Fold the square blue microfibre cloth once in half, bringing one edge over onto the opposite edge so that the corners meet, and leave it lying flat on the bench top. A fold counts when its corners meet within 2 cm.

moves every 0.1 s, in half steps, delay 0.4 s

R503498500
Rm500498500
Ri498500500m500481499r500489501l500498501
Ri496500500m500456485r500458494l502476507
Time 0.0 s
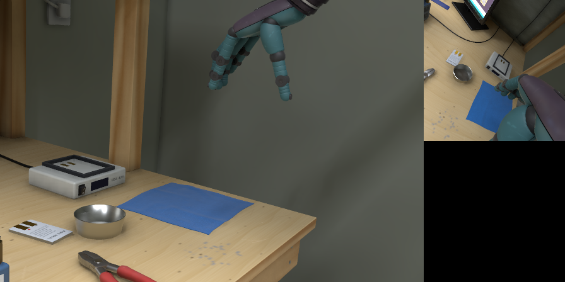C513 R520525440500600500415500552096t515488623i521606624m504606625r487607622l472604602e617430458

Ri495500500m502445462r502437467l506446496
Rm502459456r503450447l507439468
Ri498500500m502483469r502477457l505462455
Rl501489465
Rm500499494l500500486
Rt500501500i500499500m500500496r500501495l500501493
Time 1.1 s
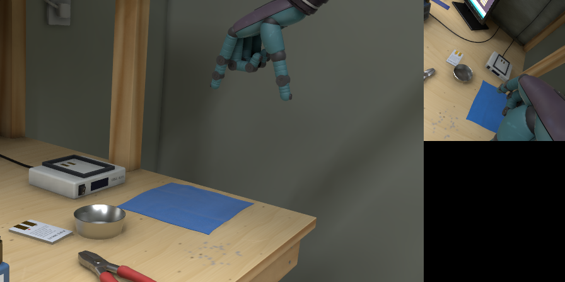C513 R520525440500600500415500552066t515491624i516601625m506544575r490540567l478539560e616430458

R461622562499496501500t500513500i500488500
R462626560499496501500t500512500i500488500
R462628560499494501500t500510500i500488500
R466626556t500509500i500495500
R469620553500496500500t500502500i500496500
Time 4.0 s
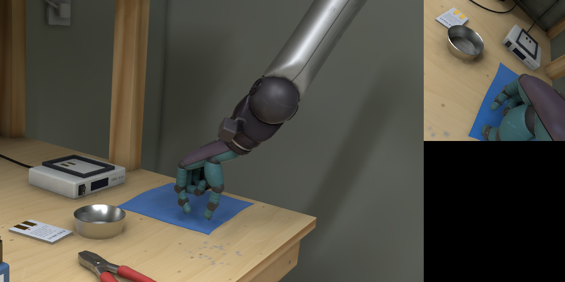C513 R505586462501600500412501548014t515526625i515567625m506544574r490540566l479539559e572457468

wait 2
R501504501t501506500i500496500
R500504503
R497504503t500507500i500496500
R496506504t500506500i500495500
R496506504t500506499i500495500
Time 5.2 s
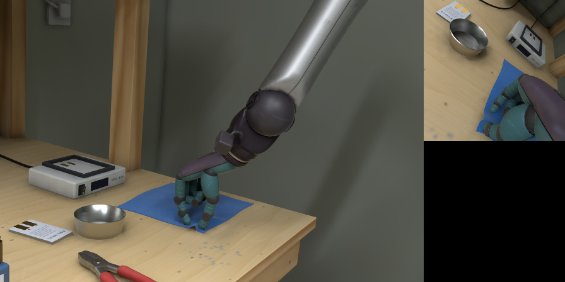C513 R504588462501600500412501548004t514533625i515560625m506544574r490540566l479539559e570460468

Rt500504500i500496500
Rt501506500i501495500
R500496503t501501499i501494498
R499486504t501507498r500500499
R495470506t501512496i501491497m500500498r500500498l500500498
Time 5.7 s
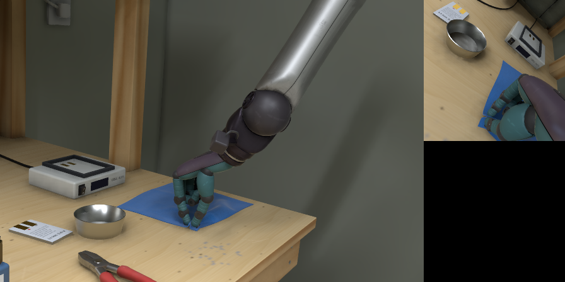C513 R502588463500600500413501548000t515538625i516553626m506544574r490540566l479539559e570460469

R492458506t501519494i502487495m500500497r500500497l501500497
R493462505m500500497r500500497
Rm500500497r500500497l501501497
Rm500500497r500500497
Rm500500497r500500497l500500498
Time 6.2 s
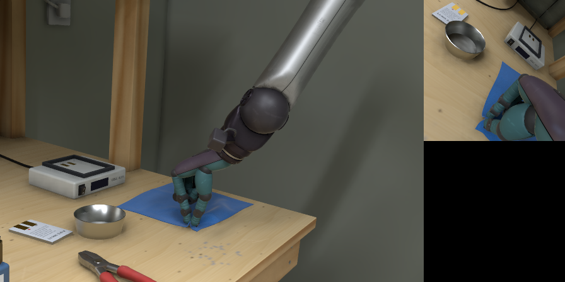C513 R501586464501600500412501548000t515537625i517550625m506544573r490540565l478539558e572458468

Rm500500497r500500497l500500498
Rm500500497l500500498
Rm500500497r500501497l500501498
R501494501m500500497l500501498
R492482506m500500497
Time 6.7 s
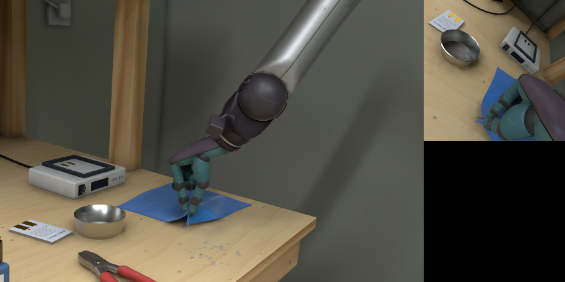C513 R500582464501600500412501548000t515537625i517550625m506544568r490540560l479540554e573457468

R479466514m500501498r500501499l500501499
R457458526
R435458536m500501499r500501499
R420474544500498503500r499501499
R415496547
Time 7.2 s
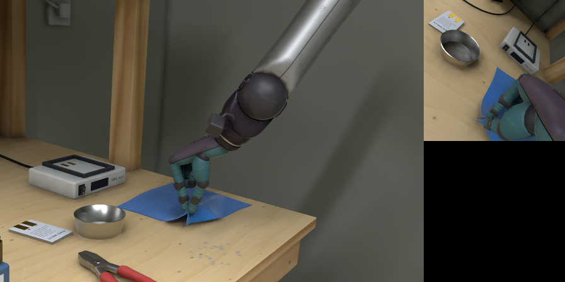C513 R500581464501600500412501548000t515537625i517550625m506544564r490541557l478541551e574456468

R417526547r500501499
R426546541
R444554533
R463550523
R481534512
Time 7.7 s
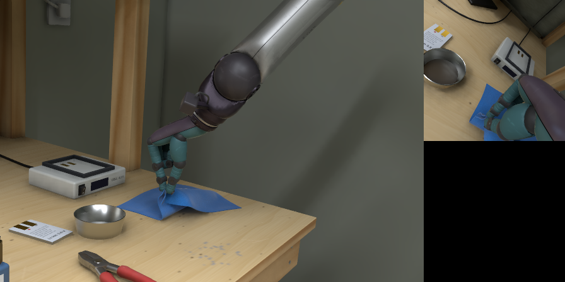C513 R486576471500600500412500548000t515537625i517550625m506545562r490542556l478542551e571461473

hold
hold
hold
hold
hold
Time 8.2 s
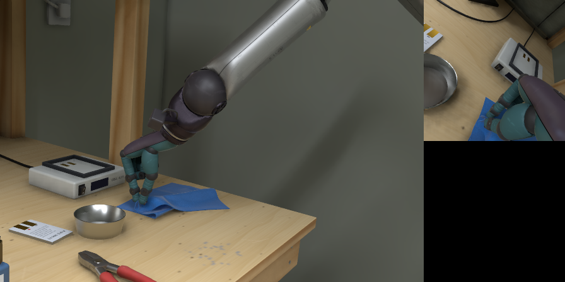C513 R477585477500600500412500548000t515537625i517550625m506545562r490543556l478542551e564471476

R503496500t501511497i501494498m500499503r500499502l500499501
R503494500t500499499i499507501m500498507r500498507l500499503
R503488500t500490499i498518501m500499507r500498506l501497506
R509474502t500489499i498516500m500499508l501498507
R519454509500498500500i499514498m500500506r500500502
R546440520i500505499m500500502r500500502e544442508
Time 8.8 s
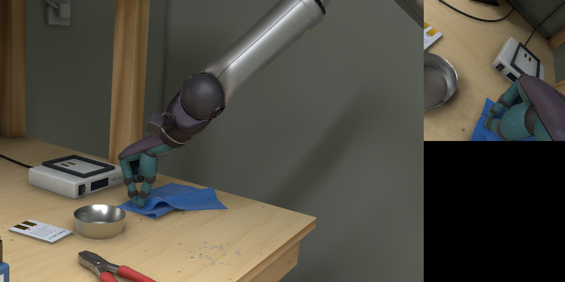C513 R476585477499600500412500548000t515537625i517551625m506544566r490541558l478541552e564471476

R578432533500496500500m500500501r500500502e563424508
R606444544501496499500t501500500r500500502e573418506
R623460552500496497500m500500501r500500502e577422505
R630480556500496497500e571434502
R630496556499496499500e564448509
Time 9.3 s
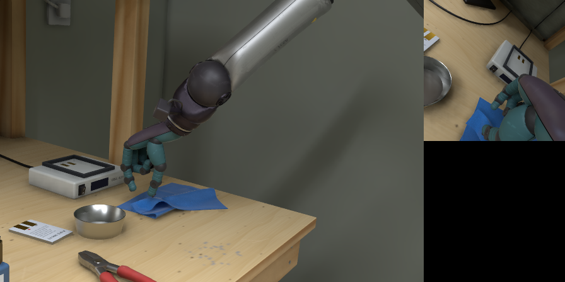C513 R482577479499600500412499547014t515526624i515568625m506543573r490541564l479539559e570463477

R613508548499496499500e551466524
R588514537
R556512521
hold
hold
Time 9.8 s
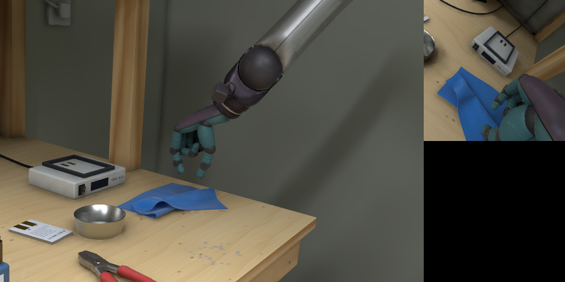C513 R505573489500600500410500544014t515526624i515568625m506543574r490541566l479539559e584450478

hold
hold
hold
R503524500
R503550500
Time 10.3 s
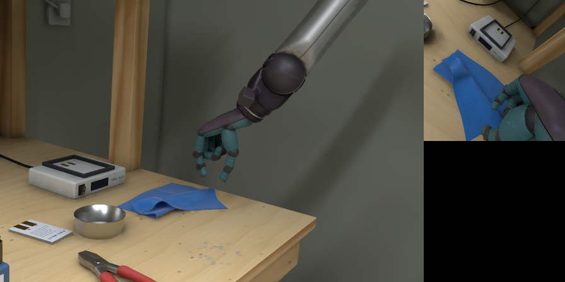C513 R512575492501600500410501544014t515526624i515568625m506543574r490541566l479539559e587449482

R503566500
R503566500
R503554500
R503542500
R503526500
hold
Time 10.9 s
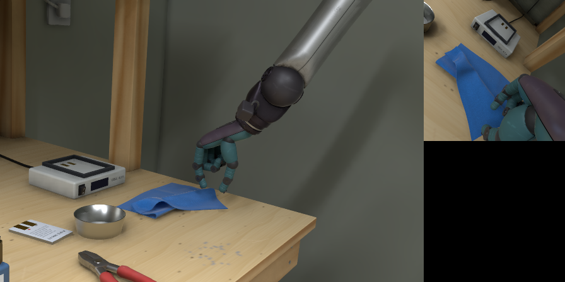C513 R512583492501600500410501544014t515526624i515568625m506543574r490541566l479539559e583456489

hold
R503506500
R503506500500498500500t499500500
Ri499500500
Rt499501500
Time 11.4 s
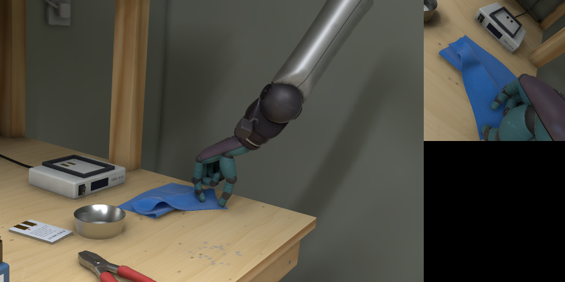C513 R512588492500600500410500544014t515526624i515567625m506543574r490541566l479539559e581460493

R503506500500500500500
Rt500505500i500496500
hold
R501504501i500495500
R500504503t500505500i501494500
R497504503i501494500
R497504503t500505500i501494500
R496506502500500500500t500505500i501493500
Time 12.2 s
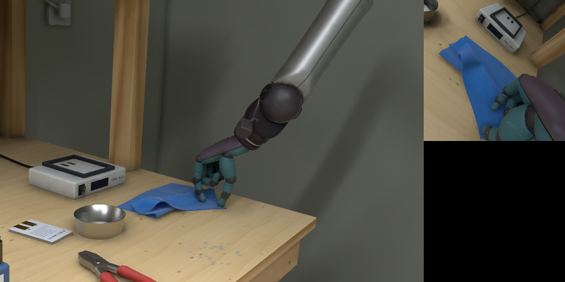C513 R512588492500600500410500543011t515528624i515566626m506543574r490541566l479539559e581460493

R496506502t500505500i501493500
R496506502t500505500i501493500
R496506502t500505500i501492499
R496506502t500505500i501492498
Rt501503500i501495499
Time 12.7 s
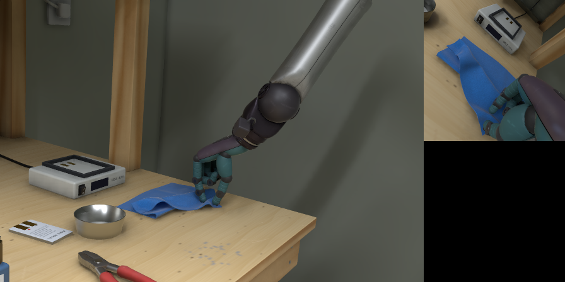C513 R510588493500600500410500543001t515535625i516559626m506543574r490541566l479539559e581460492

R497504503t501507498i501493498m500500499
R499496501t502512496i502489496m500500497r500500497l500501498
R499486501t502516495i502486495l501500497
R497470506m500500497r500500497l501501497e512480487
R495456509t502515495m500500497r500500497l501501498
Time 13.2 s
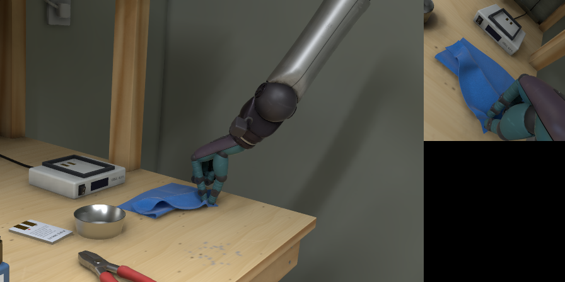C513 R509588493500600500410500543000t514537626i517551626m506543574r490541566l479539559e580460491

R495462509m500500497l500500498
R496476504m500500497r500500497l500500498
Rm500500497r500500497l500500498
Rm500500497l500501498
Rm500500497r500501497l500501498
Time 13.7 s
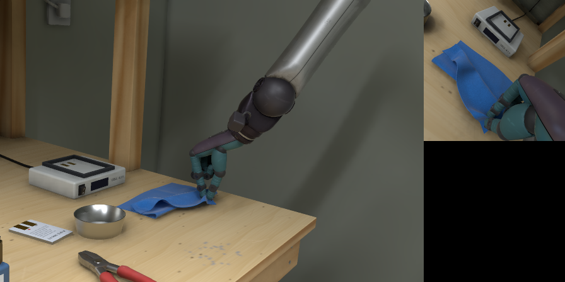C513 R508584494500600500410500543000t514537625i517551625m506543570r490541561l479540556e582457488

R503498500m500500497l500501498
Rm500501498
Rr499501499l500501499
Rm500501499
R504500501r499502499
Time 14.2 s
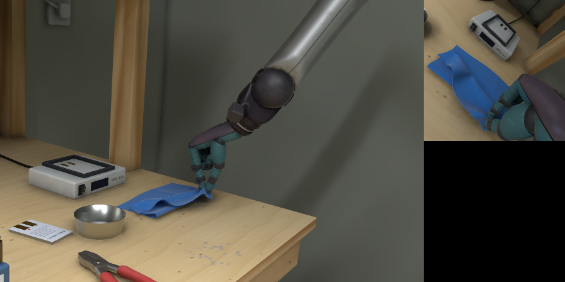C513 R508582495500600500410500543000t514537625i517551625m506544565r491541557l479541552e582456487

hold
hold
R503500500
hold
hold
R496484507500514500500
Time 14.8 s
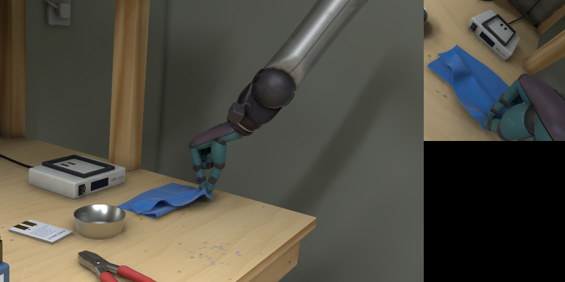C513 R508582495500600500410500543000t514537625i517551625m506545563r490543556l478542551e582456488

R488466516500528500500
R472452531501538501500
R458450543501542501500
R446470557500544500500
R442494564500544500500
R446528559497546500500
R455552553499546501500
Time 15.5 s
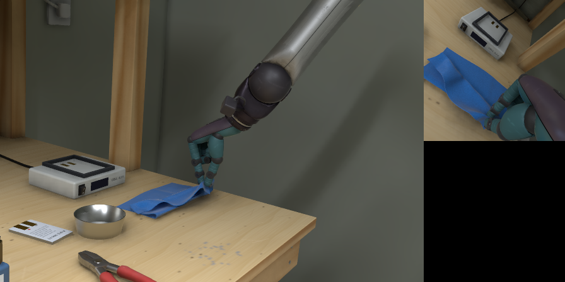C513 R505577498500600500417500555000t514537625i517551625m506545563r490543556l478542551e580453479

R467558537500546500500
R480552525501544501500
R491534513501532501500
hold
hold
